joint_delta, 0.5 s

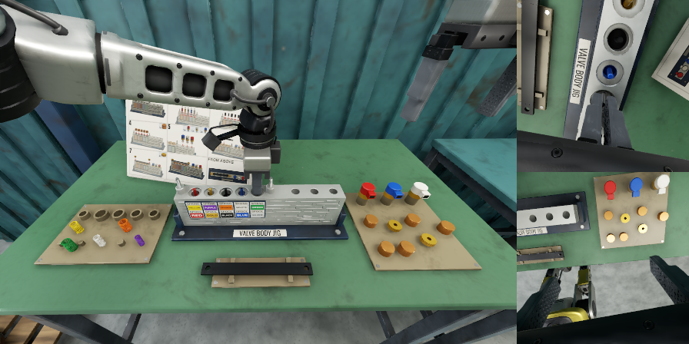R joints -20 122 48 105 -54 103 -142, 350 -307 333, 0 0 -100, 0 -100 0, 110. L joints 111 -1 -115 77 -62 73 -28, 447 -52 124, 0 0 -100, 99 -13 0, 5. Torso joints 437. Base. Head -8 40. Camera 124 -11 440, 76 -10 -64, -13 -99 0

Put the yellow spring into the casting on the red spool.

L503503503502502501499513
